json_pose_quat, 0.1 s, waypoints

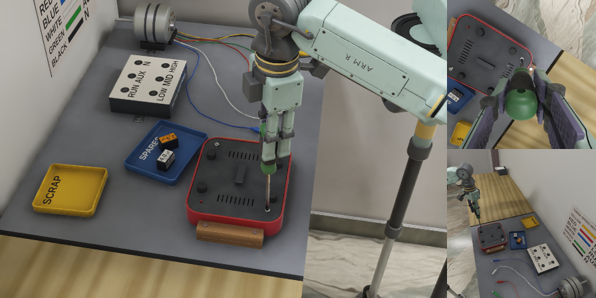R 521 160 222, 0 0 -100, -26 97 0, 31. Base. Camera 659 885 886, -6 -73 -68, -100 8 0
{"arm": {"position": [0.521, 0.160, 0.222], "rotation": [0.001, 0.131, -0.991, 0.002], "gripper": 0.031}, "base": [0.000, 0.000, 0.000]}

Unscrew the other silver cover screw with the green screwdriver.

{"arm": {"position": [0.521, 0.161, 0.220], "rotation": [0.000, 0.549, -0.836, 0.001], "gripper": 0.000}}
